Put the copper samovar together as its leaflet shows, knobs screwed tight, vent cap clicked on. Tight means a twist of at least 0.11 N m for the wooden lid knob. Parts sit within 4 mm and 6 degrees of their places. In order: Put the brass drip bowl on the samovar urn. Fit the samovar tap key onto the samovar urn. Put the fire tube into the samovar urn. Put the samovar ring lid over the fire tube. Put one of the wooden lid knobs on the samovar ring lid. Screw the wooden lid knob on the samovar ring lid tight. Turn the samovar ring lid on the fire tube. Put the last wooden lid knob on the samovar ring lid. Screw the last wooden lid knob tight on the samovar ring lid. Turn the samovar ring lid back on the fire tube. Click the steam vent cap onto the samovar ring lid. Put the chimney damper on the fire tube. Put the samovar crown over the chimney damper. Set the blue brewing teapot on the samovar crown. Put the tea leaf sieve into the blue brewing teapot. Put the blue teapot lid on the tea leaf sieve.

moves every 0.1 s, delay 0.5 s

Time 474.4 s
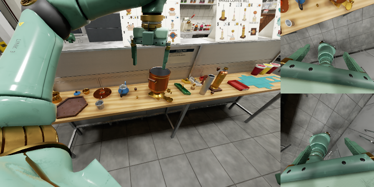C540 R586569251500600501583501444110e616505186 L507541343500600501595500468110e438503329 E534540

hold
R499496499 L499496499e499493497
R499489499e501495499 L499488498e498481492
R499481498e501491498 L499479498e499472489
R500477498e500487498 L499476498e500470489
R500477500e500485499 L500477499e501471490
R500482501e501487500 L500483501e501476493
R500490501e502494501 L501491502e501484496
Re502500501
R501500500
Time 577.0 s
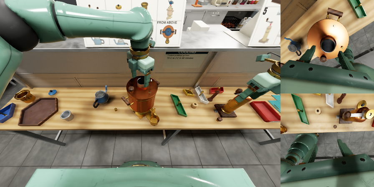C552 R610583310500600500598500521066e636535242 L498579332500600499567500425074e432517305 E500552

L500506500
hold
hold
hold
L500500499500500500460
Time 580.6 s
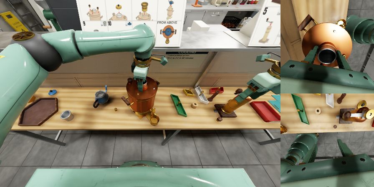C552 R610583310500600500598500521066e636535242 L500589334499600500474500403059e433532308 E500552

hold
hold
L500499499500500500516
hold
hold
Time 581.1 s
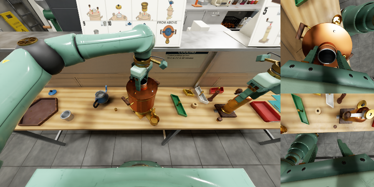C552 R610583310500600500598500521066e636535242 L500589334500600500447500415059e432535308 E500552

hold
hold
hold
R502506500501502500490 L500492499
R504514500502504500500 L500484500
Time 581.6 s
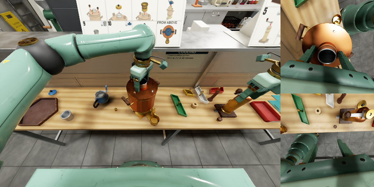C552 R610583310500600500598500521066e636535242 L500589334500600500446500416075e432535308 E500552

R507525500504506500500 L500478500
R510534500505508500500 L498477499
R512541500506510500500 L491479498500498500500
R514544500507511500500 L482483495500495500500
R514545501507511500500 L468489492500491500500
R514545501507512500500 L457494489499488500500
R514545501507512499500 L450497488499487500500
R515544500507511499500 L449498488499486501500
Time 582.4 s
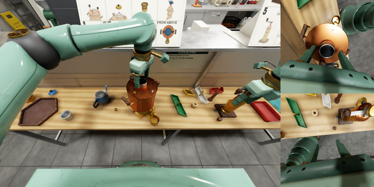C552 R613593310500600504599500512056e637538239 L500580334500600500446500416075e432530308 E500552

R514541500507510498500 L449499488499486501500
R513536500506509498500 L450500488499486501500
R509527500505507499500 L449502489500486501500
R506517500504505499500 L449503490500486500500
R503508500 L448503490499486500500
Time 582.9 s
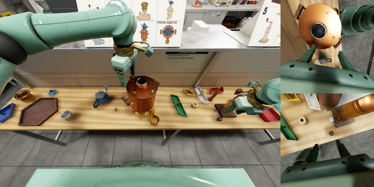C552 R620618312502599515600500491056e637541236 L482575329500600501462501408075e414524303 E500552

R501502500 L447504489499486501500
R500500500500500500500 L448504489499486501500
L449505489499486501500
L449505488499486501500
L449506488500486501500
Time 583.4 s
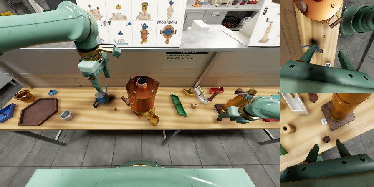C552 R626635312506597524597499476056e637542240 L455575323500600501487501401075e390524290 E500552

L450506488500486501500
L449506488499486501500
L450505488500486501500
L450506488500486500500
L452505489500487500500
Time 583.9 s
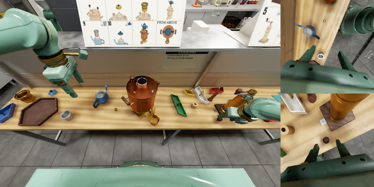C552 R626636312507597524597499475056e637542240 L427578317500600500513500401075e372528271 E500552

L457505490500488501500
L469504493499491501500
L480502495499495501500
L490500498500498501500
hold
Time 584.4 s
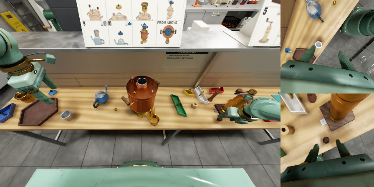C552 R626636312507597524597500476056e637542240 L401581311501600500538500408075e362534249 E500552

hold
hold
hold
hold
hold
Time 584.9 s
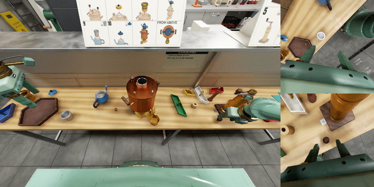C552 R626636312507597524597499476056e637542240 L386583307500600500551500414075e361536240 E500552

R500506502
R499514504
R499518505
R500518505e497505513
R501516504e497509511
R501513502
R500507501501500501500
hold
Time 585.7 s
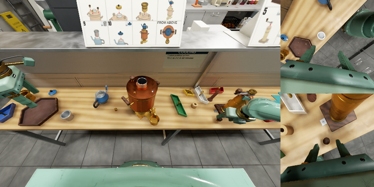C552 R626639313507597524597499476056e636542244 L386583307500600500551500414075e361536240 E500552

R500500499500500500500
hold
R500500500500500500460
R500500500500500500460
R500499500500500500461
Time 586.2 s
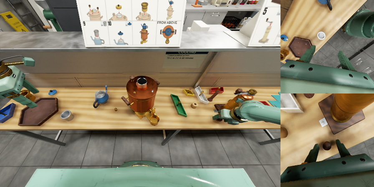C552 R626647315506597524597500475056e635544249 L386583307500600500551500414075e361536240 E500552

hold
hold
hold
R499492499
R497483500500499500500
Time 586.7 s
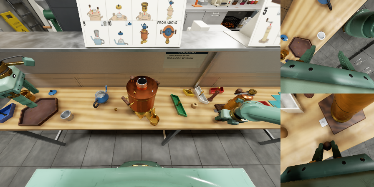C552 R626647315506597524597500475025e635545249 L386583307500600500551500414075e361536240 E500552

R489476501500495500500
R479474502500490500500
R469473502500485500500
R463472503499482501500
R462473503499482501500
R462473503500482501500
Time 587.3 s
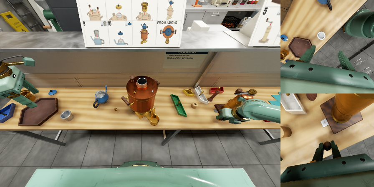C552 R625642315506597524597500477025e636544247 L386583307500600500551500414075e361536240 E500552

R461473503500481501500
R461473503500481500500
R461473503500481500500
R461473503499481500500
R462474504499482501500
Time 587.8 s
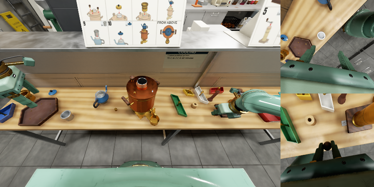C552 R607627316498597525600500506025e636542243 L386583307500600500551500414075e361536240 E500552

R461475504500482501500
R460475504500481501500
R460475504500481500500
R460475504500482500500
R460476504500482500500e487486530
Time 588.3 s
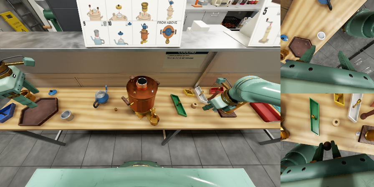C552 R586612317490597523591500541025e635540249 L386583307500600500551500414075e361536240 E500552

R460477504500481501500
R459477504500481501500
R458479504500481501500
R458481504500482500500
R457482505500482500500
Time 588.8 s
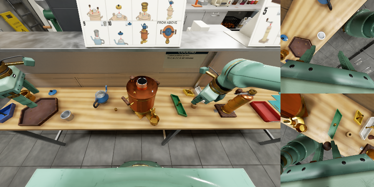C552 R562597319482597517569500572025e629534266 L386582307500600500551500414075e361536240 E500552

R457484505500481501500
R457485505500481501500
R457485504500482500500
R457486504500482500500
R461487504500483501500
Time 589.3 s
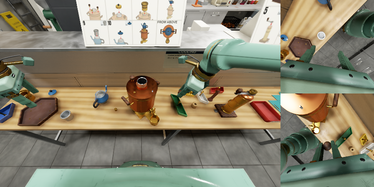C552 R542587320478597511543500590025e620528279 L386582307500600500551500414075e361536240 E500552

R471490503500488501500
R481492502501492501500
R490496500
R497499500500499500500
hold
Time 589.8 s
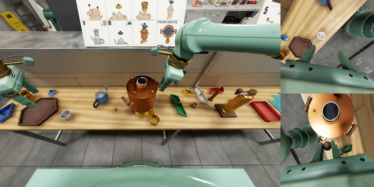C552 R519579322476597502509501600025e602523295 L386582307500600500551500414075e361536240 E500552

hold
hold
hold
hold
R500503499501500500500
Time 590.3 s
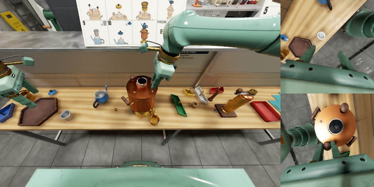C552 R511577323475597499499500600025e593522300 L386582307500600500551500414075e361536240 E500552

R500508499
R500510499
R500510500501500500500
R500509500
R501508499
R501507499
R500507499
hold
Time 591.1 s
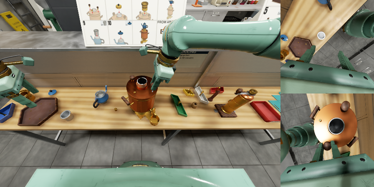C552 R511580323475597500499500600025e594524300 L386582307500600500551500414075e361536240 E500552

hold
hold
R500500499500500499511
hold
hold
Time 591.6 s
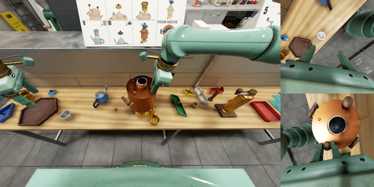C552 R511584323475597501499499600025e594527300 L386582307500600500551500414075e361536240 E500552

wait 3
R502499500500500494500
R502499501499500487500
R501499501499500484500
R501499501499500484500
R502499500500500490500
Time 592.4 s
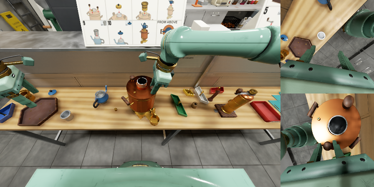C552 R511585323476597501499499600036e593527300 L386582307500600500551500414075e361536240 E500552

R501499500
hold
hold
hold
hold
